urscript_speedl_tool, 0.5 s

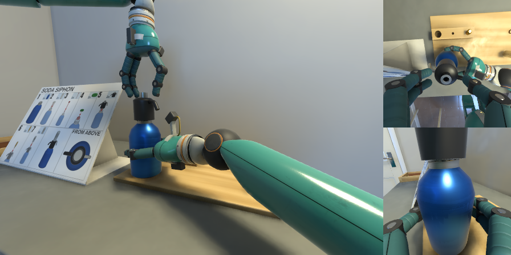R -126 118 407, -77 17 61, 62 0 78, 72, tips 0 -45 145, 12 43 146, -12 45 146. L -121 -35 405, -1 100 -1, 89 0 -45, 57, tips 0 38 145, 12 -36 146, -12 -37 147. Base. Head 23 8. Camera 196, 0 15 99, 100 0 0

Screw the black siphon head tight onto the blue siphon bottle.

speedl(in_tool([0.000, 0.000, 0.000, 0.00, 0.00, 0.00]), a=5) # right
rq_move(140) # right
set_thumb([0.000, 0.000, 0.000]) # right
set_index([0.000, 0.000, 0.000]) # right
set_middle([0.000, 0.000, 0.000]) # right
speedl(in_tool([0.003, -0.004, 0.006, 0.01, 0.02, -2.06]), a=5) # left
rq_move(139) # left
set_thumb([0.000, 0.000, 0.000]) # left
set_index([0.000, 0.000, 0.000]) # left
set_middle([0.000, 0.000, 0.000]) # left
set_base([0.000, 0.000, 0.000])
set_head([0.00, 0.00])
